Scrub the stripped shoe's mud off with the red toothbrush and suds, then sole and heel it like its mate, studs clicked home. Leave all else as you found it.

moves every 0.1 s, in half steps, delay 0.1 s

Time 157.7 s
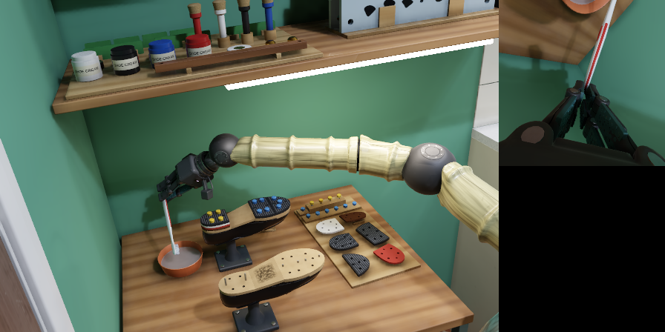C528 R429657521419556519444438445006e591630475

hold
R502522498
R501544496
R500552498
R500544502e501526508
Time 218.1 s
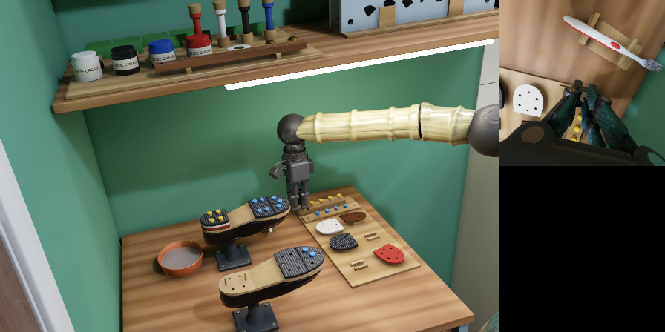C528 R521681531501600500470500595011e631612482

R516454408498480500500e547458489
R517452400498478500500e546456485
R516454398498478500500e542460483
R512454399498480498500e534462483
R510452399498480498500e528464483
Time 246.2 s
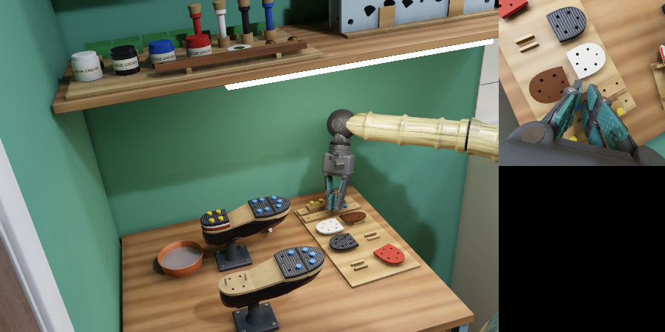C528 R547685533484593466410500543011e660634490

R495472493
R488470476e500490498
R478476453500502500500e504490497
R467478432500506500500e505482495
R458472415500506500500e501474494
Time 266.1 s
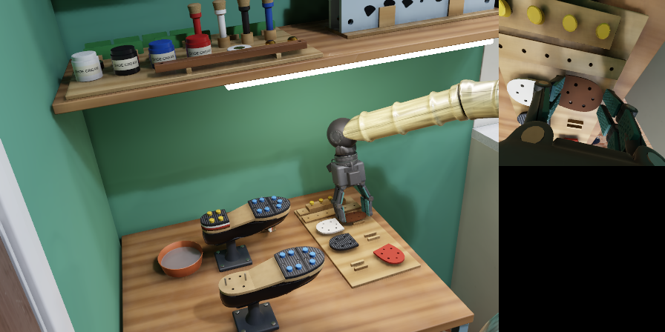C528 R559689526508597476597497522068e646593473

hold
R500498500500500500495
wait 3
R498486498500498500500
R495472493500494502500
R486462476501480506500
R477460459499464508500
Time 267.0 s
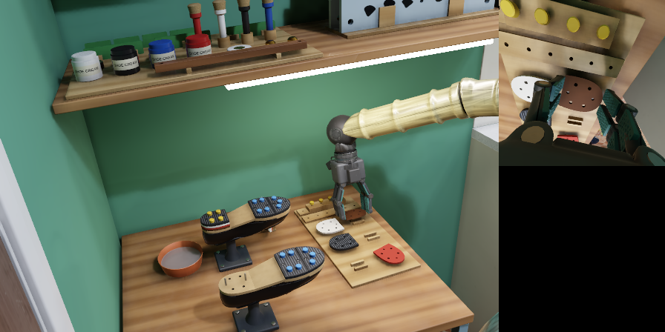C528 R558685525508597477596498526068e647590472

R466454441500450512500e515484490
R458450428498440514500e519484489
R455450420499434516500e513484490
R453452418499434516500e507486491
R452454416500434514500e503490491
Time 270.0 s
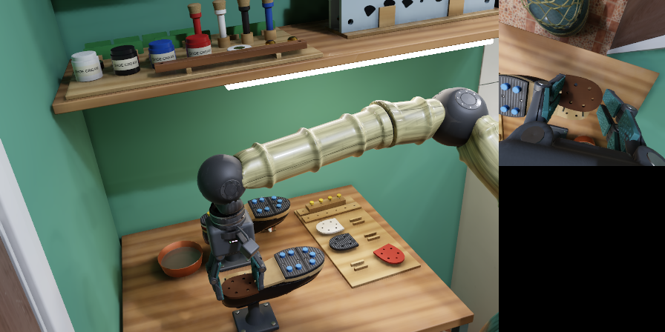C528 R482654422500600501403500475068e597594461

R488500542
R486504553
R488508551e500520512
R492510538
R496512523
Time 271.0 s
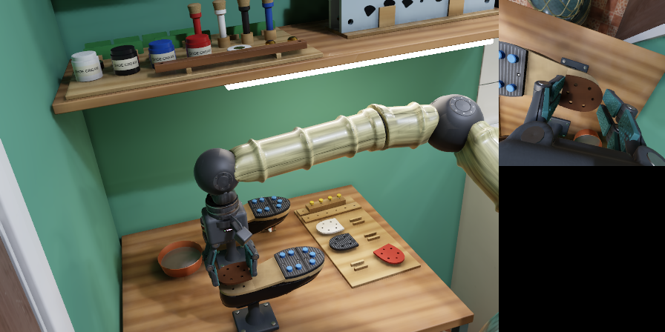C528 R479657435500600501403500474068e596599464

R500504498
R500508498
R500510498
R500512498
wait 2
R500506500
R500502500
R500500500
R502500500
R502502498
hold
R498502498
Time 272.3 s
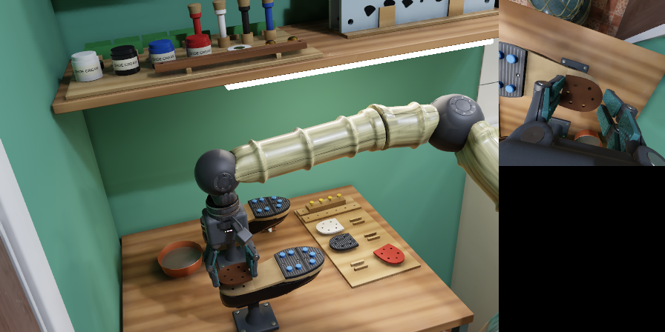C528 R479658435500600501403500474068e596599464

hold
R498502502
hold
R500504502
R502504502
R500506502
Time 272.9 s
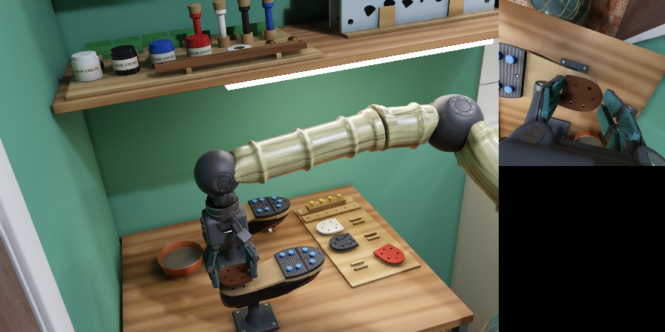C528 R479658435500600501403500474068e596599464

R498508500
hold
hold
hold
R500512502
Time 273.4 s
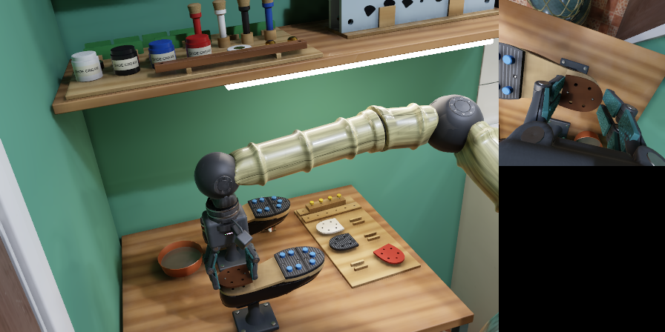C528 R479659435500600501403500474068e596599464

R500520500e499514508
R498518500
R498508500500500500510
R500502500500500500507
hold
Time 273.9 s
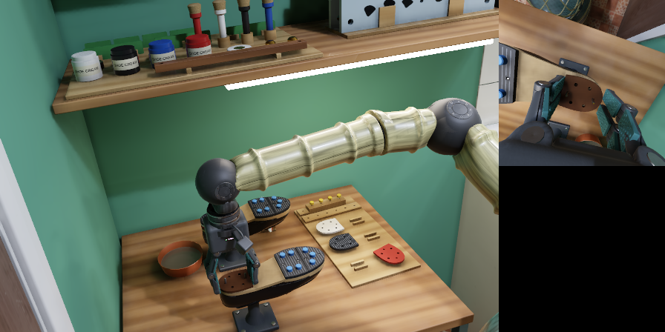C528 R479662435500600501403501474072e596601465

hold
R500498500
hold
hold
R500480500
R502462500
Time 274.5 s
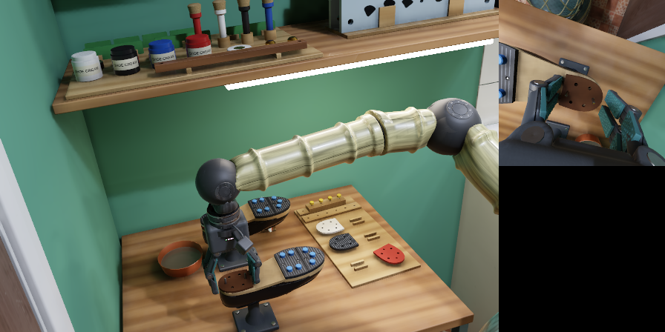C528 R479661435500600500403500474075e596600465

R511460504
R524468512500498500500
R549470527500494500500e550494520
R573470537500492500500e574498531
R588476543500494500500e588498533
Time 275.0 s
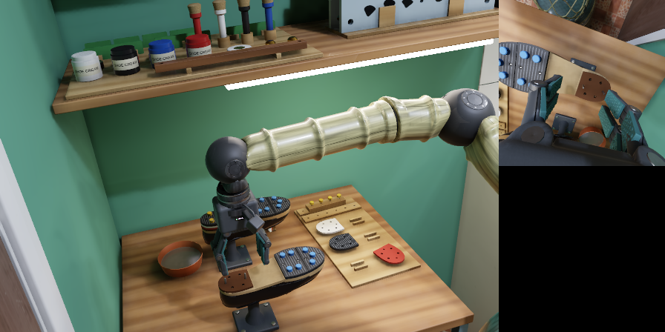C528 R489651440500600501404500471075e607597468

R594484544500494500500e596500531
R596492545500492500500e598504531
R598500545498492498500e600510529
R600508543498492498500e599514525
R598514541500492498500e599520523
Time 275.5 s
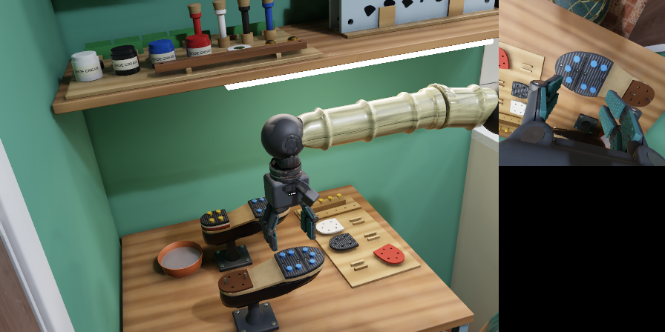C528 R513649451499600500406499465075e629598475

R598520541500492498500e597526521
R596526542500492498500e598528517
R594532542500492498500e595530513
R594536542500494498500e595534509
R589542540500494498500e592538508
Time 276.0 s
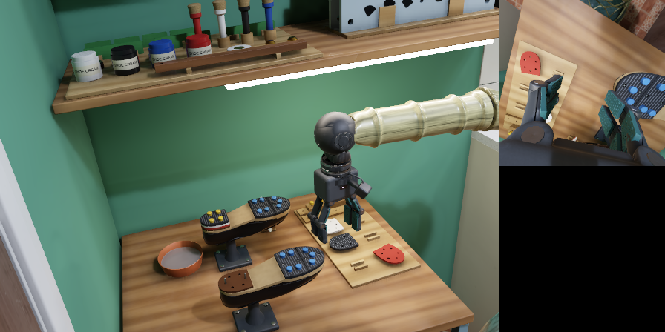C528 R542657464499600500410500457075e662607480

R587546541500492498500e590540504
R585550541500492498500e587542500
R582556542500494498500e585546499
R573558541500494500500e574544496
R563558539500494500500e568544495
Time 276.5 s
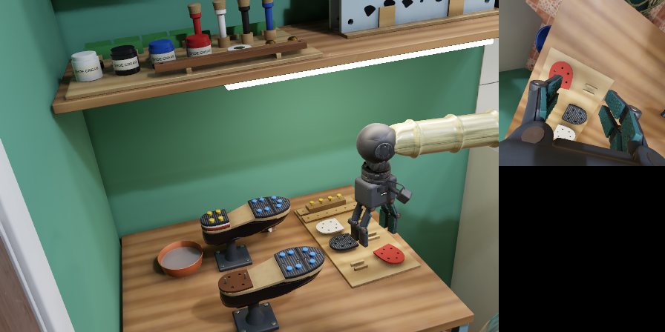C528 R563670475500600500412500452075e682617481

R547550531500494498500e548536496
R532536523500496498500
R514518512502498500500
hold
hold
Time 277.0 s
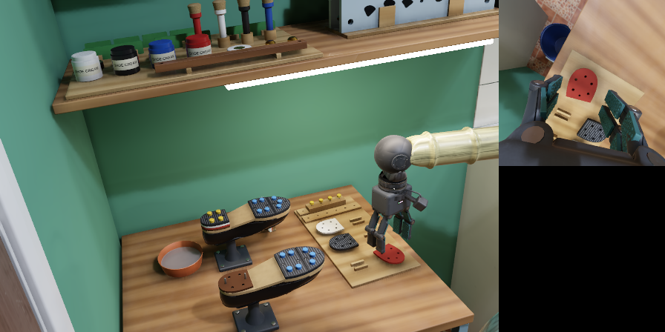C528 R573680481499600500414500448075e694625480

hold
R498516500
R498532500
R498536500
R498530498e499520506
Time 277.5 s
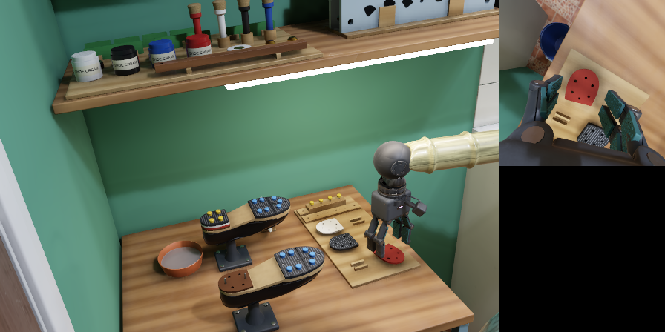C528 R572685482500600500414500448075e693626480

R500520498
R500512500
R500504500
hold
R500500500500498500481
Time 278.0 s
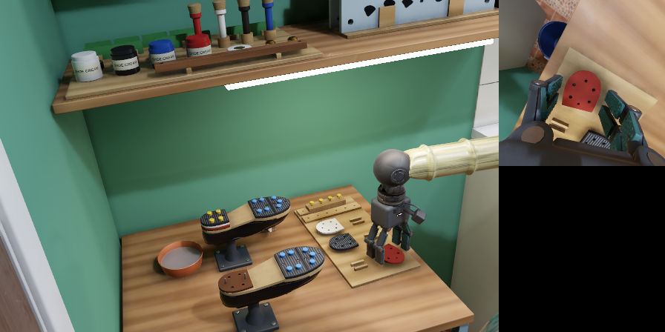C528 R572688481500600501414500448075e693629481

hold
hold
hold
hold
R500500500500500500495
hold
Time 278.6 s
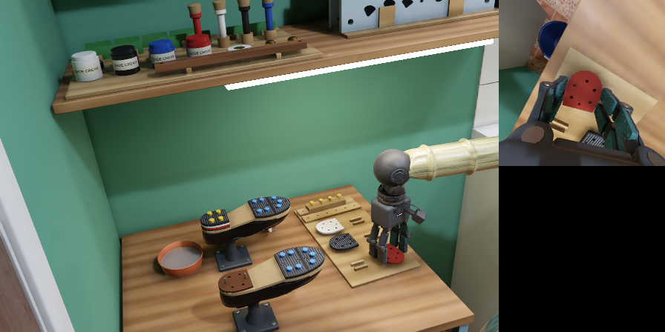C528 R572689481500600501415500448059e693629481

hold
R493482497500506500500
R485462494500514500500
R468440487500524498500e468462501
R450428480500532498500e450452502
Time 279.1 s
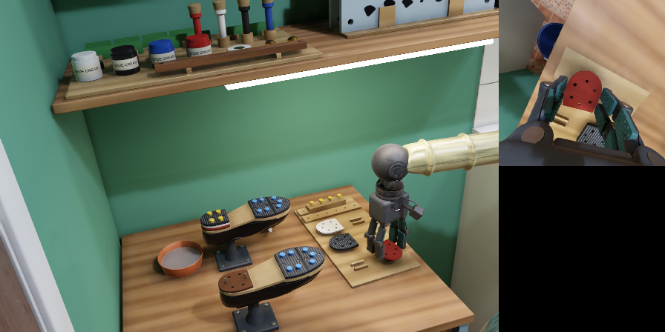C528 R569681480500600500410500457059e690624481

R435426474500538500500e435444500
R426426469500542500500e427440497
R420430466500544500500e418438495
R415438465500544500500e416442493
R413444461500544502500e415444489
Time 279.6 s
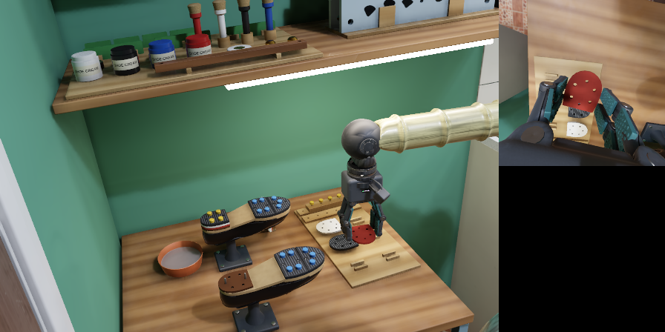C528 R549662472501600500400501495059e669608480

R411450460500544502500e412446484
R409458460502544500500e408450480
R406464458500544500500e405452477
R404470456500546502500e407454472
R404476455500546502500e404460471
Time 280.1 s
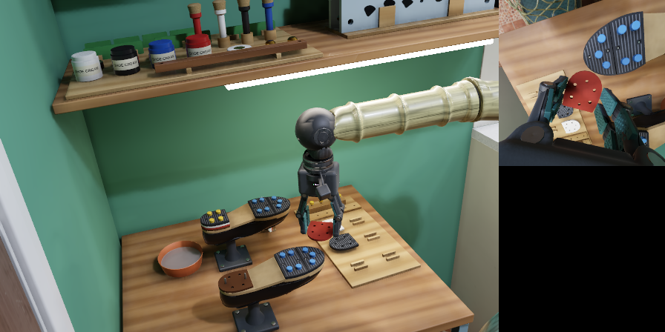C528 R526651461501600500406501533059e648596475

R401484453500546502500e404464467
R401490453500546500500e403468463
R403496453500546500500e402474459
R403502451500546502500e406478456
R403508451502546502500e406482454
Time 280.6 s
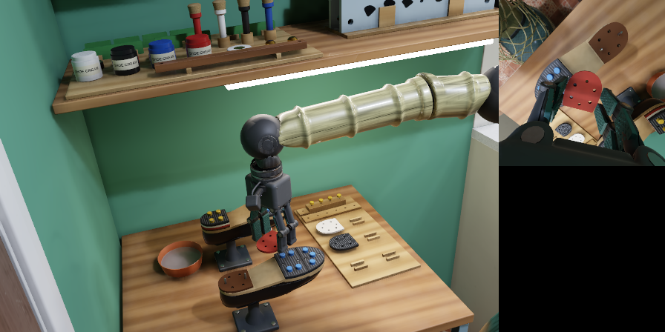C528 R496648447501600500433501574059e615585463

R405514450502548502500e405486452
R407520450500546502500e409492450
R416520453500544502500e417496450
R434518464500536502500e435500462
R454514475500524502500
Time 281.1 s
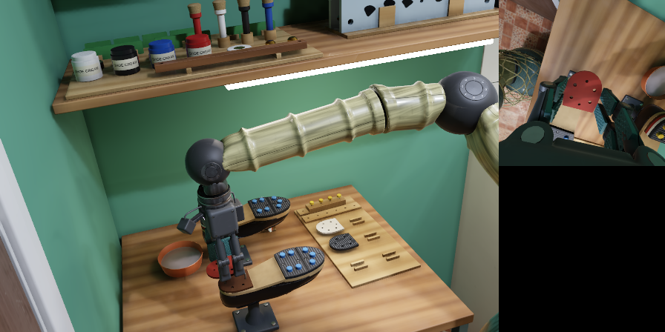C528 R473653434501600500468500595059e592583450

R478508487500512502500
hold
hold
hold
hold
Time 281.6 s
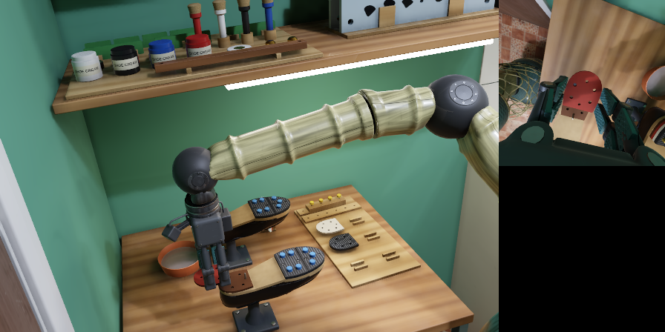C528 R470654432500600500473500596059e589583448

hold
R519500505
R536500509
R544500511
R542504512e540498522
R532508509
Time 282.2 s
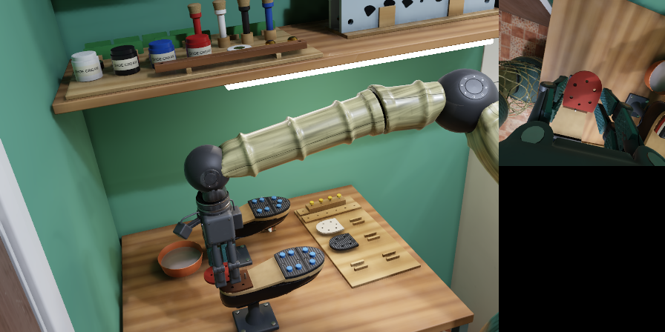C528 R477654434500600501473499596059e597581451

R519510505
R508510501
R502510500
R500506502
R502504502
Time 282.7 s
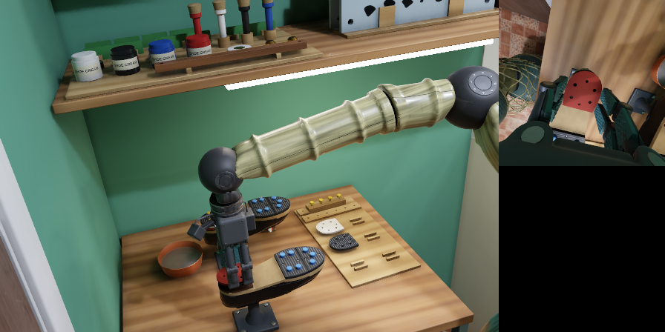C528 R481657435500600500473500596059e599582453

R500504500
R498506498
R498508500
R500508500
hold
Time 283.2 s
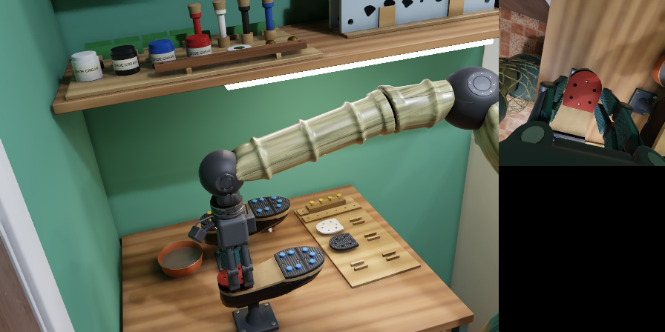C528 R481659435500600500473500596059e599582453

hold
hold
R500506500
R500510500
R498510500
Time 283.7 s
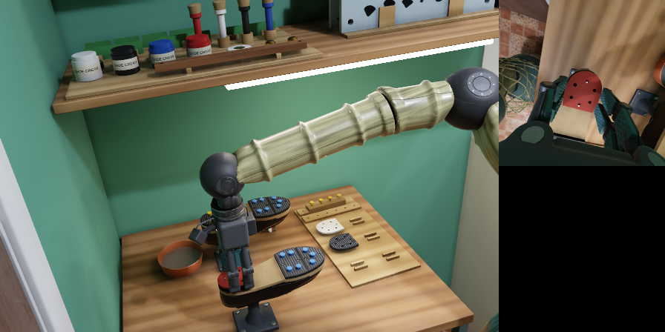C528 R481660435500600500473500596059e599582453

R500506500500500500510
R500504500500500500507
hold
hold
hold
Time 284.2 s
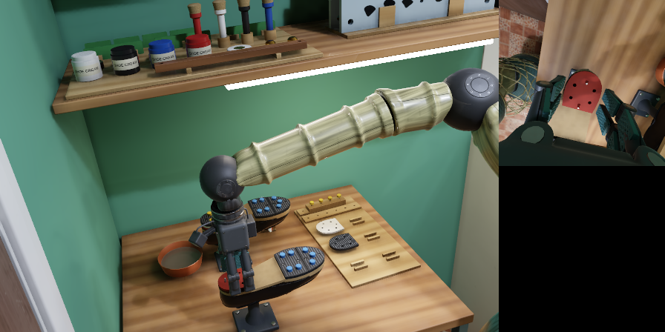C528 R481661435500600500473500596066e599583453

hold
R502486502
R511468504
R535458515500498500500e540486508
R559458527e562486519
R578466542e581488526
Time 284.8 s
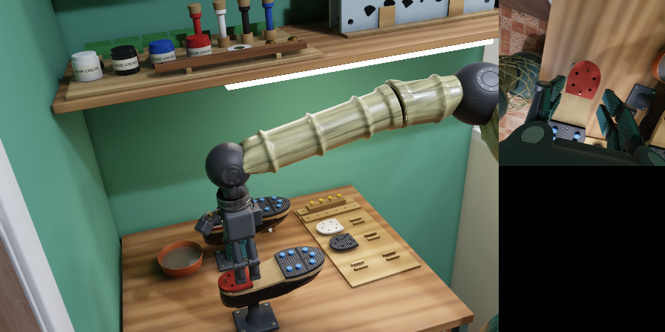C528 R488653439500600500473500596066e607580455

R585474553e590492528
R587486563500498500500e592500530
R586496571e588506529
R583508574500498498500e581512528
R577516577e575518529
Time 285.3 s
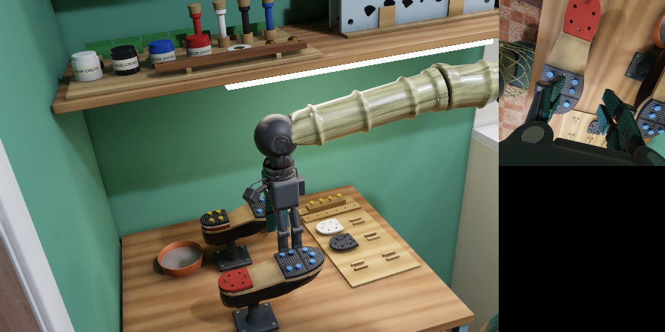C528 R512650456500600500471500596066e632580463

R571524580e569524528
R567528580e565528526
R562534583500498498500e559530525
R556538584e550532524
R552544587e545536525
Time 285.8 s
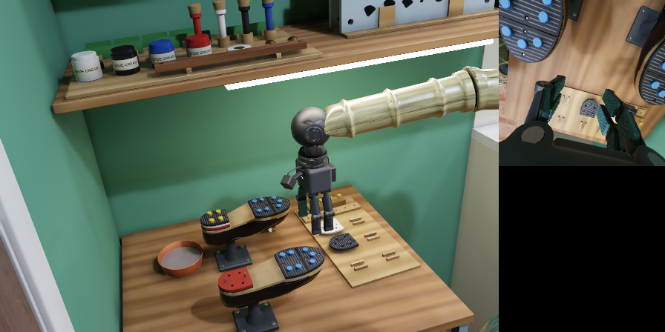C528 R528657477500600500470501595066e647586469

R546546588502498500500e538538524
R540550589e528540524
R532552590e520540523
R524554589e508542523
R517552584500498500500
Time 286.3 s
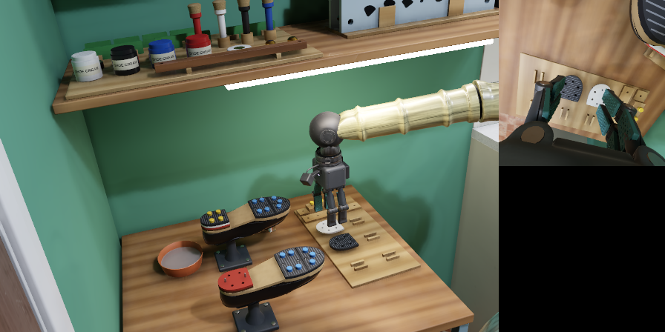C528 R540672504500600500469500595066e656600477

R508542565
R501530546
R499514522
hold
R500498500
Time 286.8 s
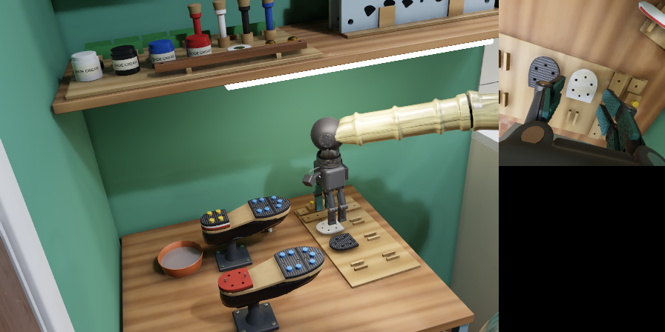C528 R541679515500600499468501595066e655605480

hold
hold
hold
R500518498
R498534498e499518508
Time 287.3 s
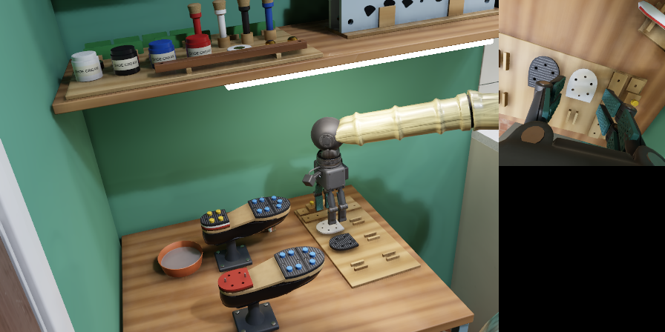C528 R541680515500600500468500595066e655604480

R498540500e500522510
R500532500e499514506
R502520498e499508504
R500512498
hold
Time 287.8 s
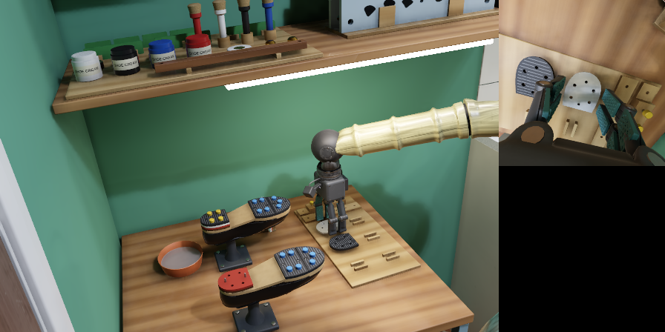C528 R541688515500600500468500595066e655608482

R500502500
R500500500500500500489
hold
hold
R498498498
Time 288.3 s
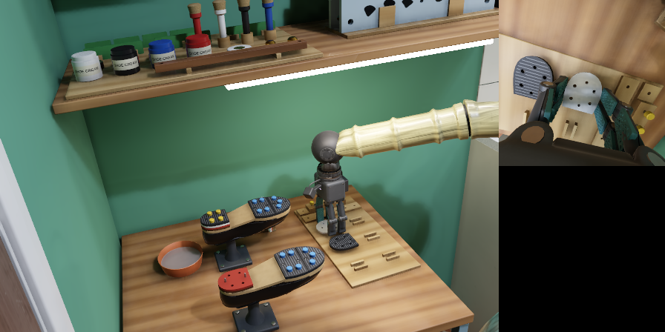C528 R541689515500600500469500595059e655609482

hold
R500498500500500500496
R500500500
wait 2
R499486494
R497472484
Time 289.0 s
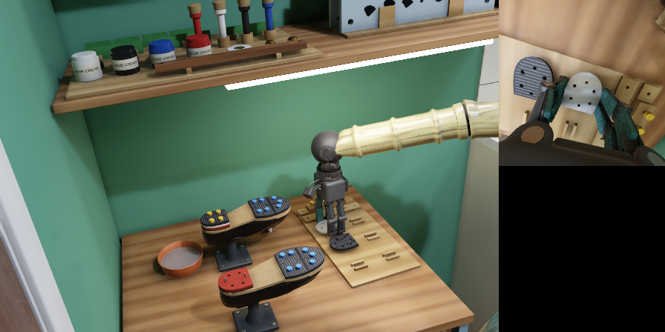C528 R541688515500600500469500595059e655608481

R492458463502502500500
R483452442e497468484
R474446427e491468483
R467444420498502500500e483464480
R459442419e472458478
